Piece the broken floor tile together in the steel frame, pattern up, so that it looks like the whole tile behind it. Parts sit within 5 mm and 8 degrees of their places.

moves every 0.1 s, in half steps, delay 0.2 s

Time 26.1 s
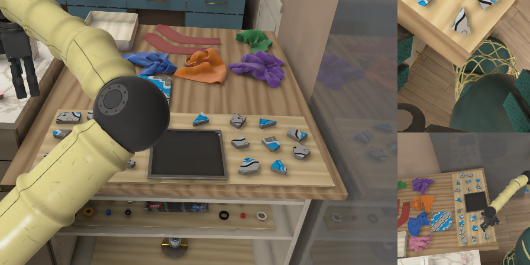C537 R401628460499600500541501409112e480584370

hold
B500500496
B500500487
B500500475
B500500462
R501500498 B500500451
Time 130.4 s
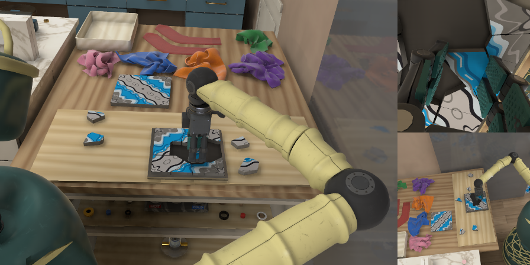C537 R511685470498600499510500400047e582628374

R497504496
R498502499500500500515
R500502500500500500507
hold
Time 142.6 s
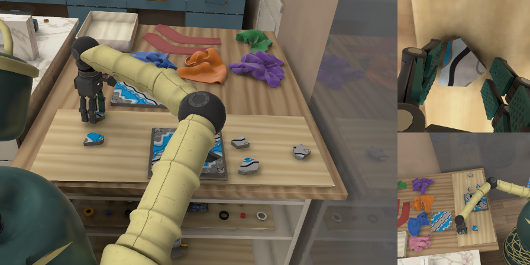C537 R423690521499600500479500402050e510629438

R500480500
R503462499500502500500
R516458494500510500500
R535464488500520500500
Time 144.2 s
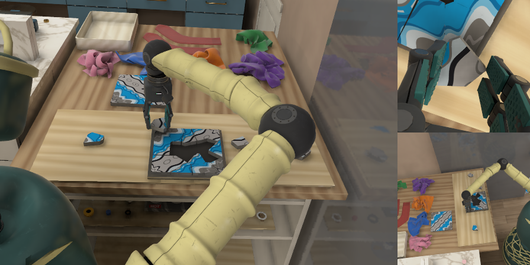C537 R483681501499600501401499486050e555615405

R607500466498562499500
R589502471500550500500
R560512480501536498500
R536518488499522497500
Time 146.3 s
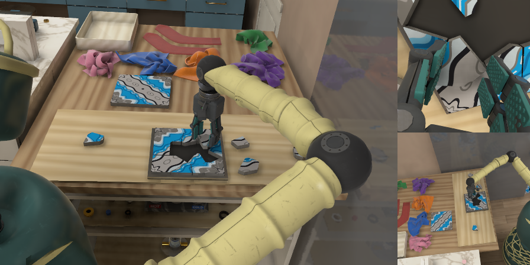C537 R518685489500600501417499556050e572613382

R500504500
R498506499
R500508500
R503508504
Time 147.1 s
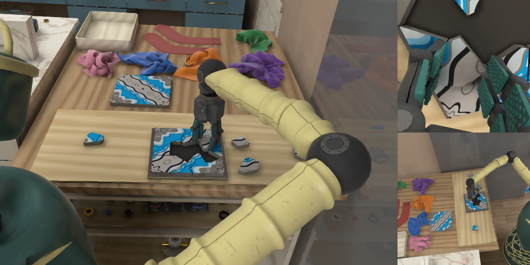C537 R519688489499600500417499556050e572614383

R500500500500500500515
R500500500500500500507
hold
hold
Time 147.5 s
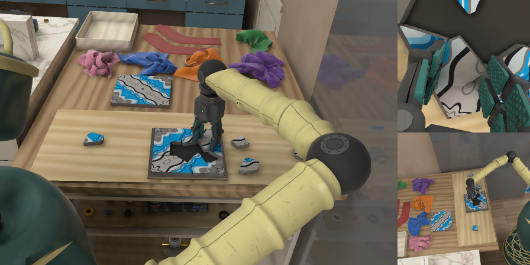C537 R519688490499600500417499555056e572615383

R498496499
R498484499
R496470500
R482466500500498500500
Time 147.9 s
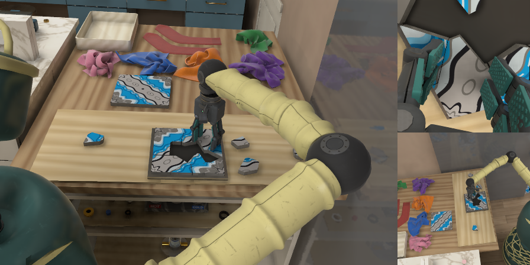C537 R519688490499600500417499555057e572614383

R462470500500494500510
R433482502500490500500
R408494503500486500500e471494537
R386500504500482500500e461496550
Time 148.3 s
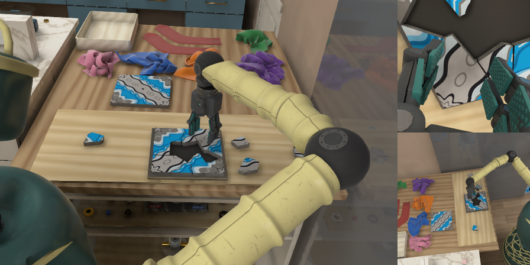C537 R515681490499600501416499554057e570611383

R373502502500480500500e451492557
R367500502500478500500e445490560
R365500501500478500500e440490562
R367502502500478500500e435492562
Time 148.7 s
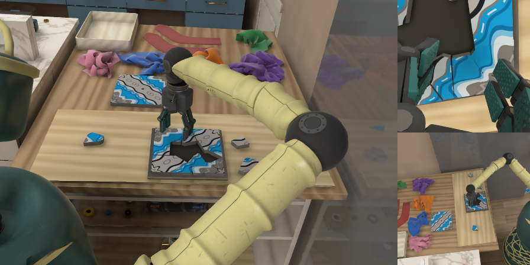C537 R491681490500600501409499542067e561609394

R366502503502480501500e431496563
R366500503501480503500
R369500501499480502500
R385508501500482500500
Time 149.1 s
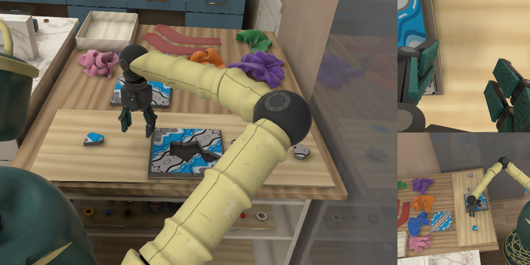C537 R461681491500600501404500527067e547607408

R404514501502484501500
R433520502501488503500
R460522501499494502500
R482514500
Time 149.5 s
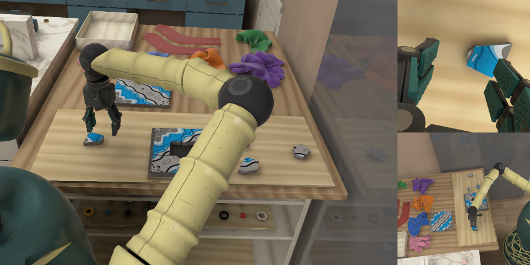C537 R435682492500600501401500513067e530606420

hold
hold
R500500500
hold
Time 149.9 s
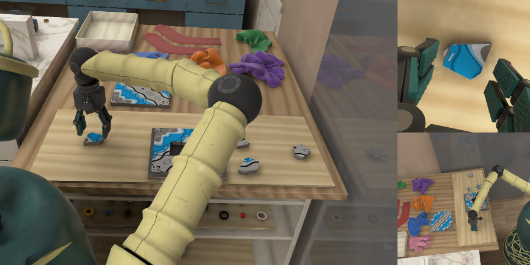C537 R430685492499600500401499510067e526608423

R500508500
R500520500
R500524500
R500518500
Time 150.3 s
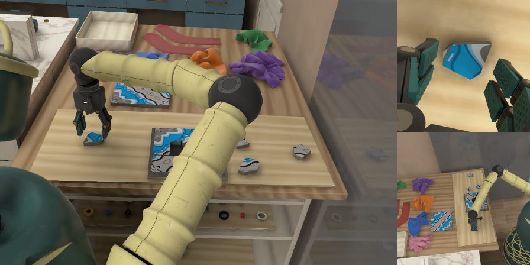C537 R430686492499600501401499510067e527608423

R500510500502498501500
hold
R500502500500500500478
hold
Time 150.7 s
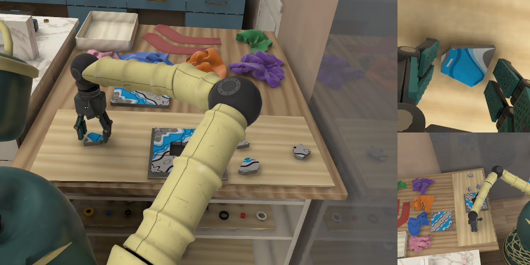C537 R430690492499600501400499510067e527610424

hold
hold
R500490500
R501470498
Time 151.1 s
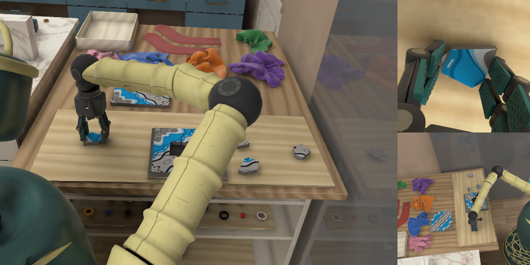C537 R430690492499600501400499510054e527610424

R508458497500494500500
R518458495500486500500
R538472494500472500500
R561486489500456500500
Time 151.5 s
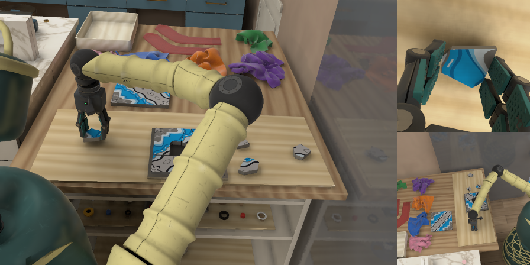C537 R431685492499600501400499508054e527608422

R578496484498442499500
R593498482498432499500e580540462
R600500481498428499500
R602500480498426499500
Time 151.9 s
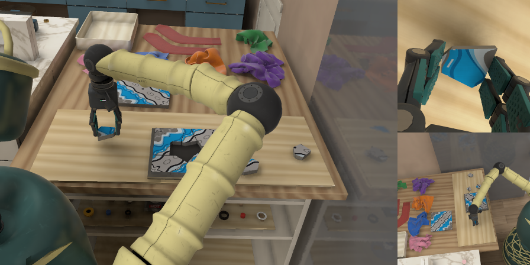C537 R443681489499600501403499476054e539611416

R602498480499426497500
R602498481501426498500
R602500481500424500500
R601500479498424499500e560540447
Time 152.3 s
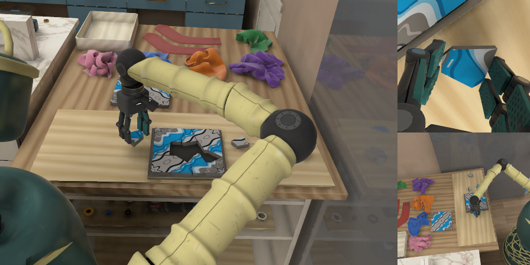C537 R465681485499600500431499427054e556619406

R600500481498426499500e557538445
R600498481498426499500e554534441
R600498481499426497500e547528442
R601500479499424497500e546530440
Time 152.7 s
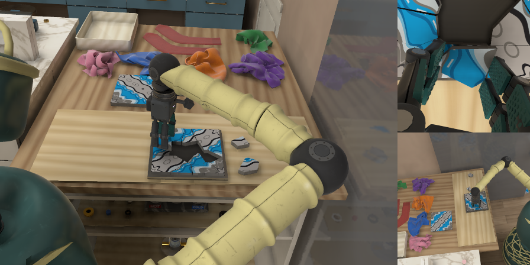C537 R488681480498600500482500402054e571628393

R593500482500430500500
R582502485500440500500
R562508490499454497500
R539516492499468497500
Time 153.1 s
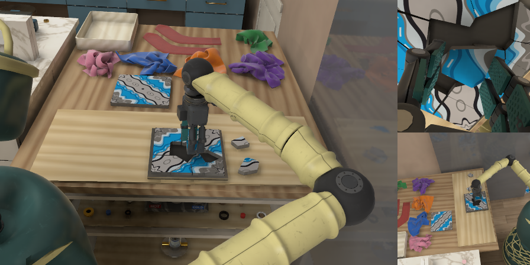C537 R510681475498600500538500407054e581635379

R520516494500482500500
R507508499500494500500
hold
hold
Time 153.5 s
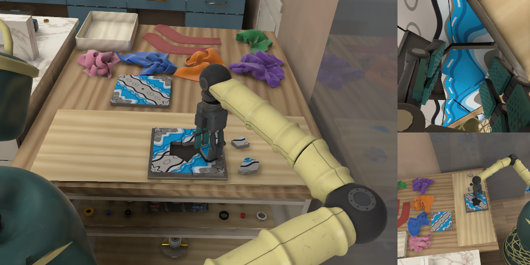C537 R520684473499600499560500420054e585638373

hold
R498500499
R496504498
R496506498
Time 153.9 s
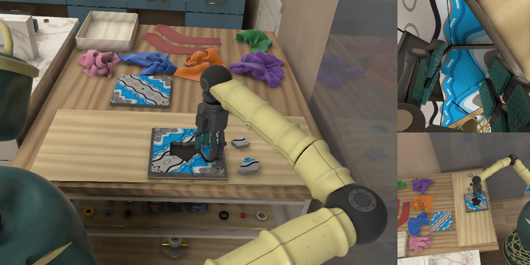C537 R520684473499600499561500420054e585638373

hold
R500502500
R499504502
R499506502
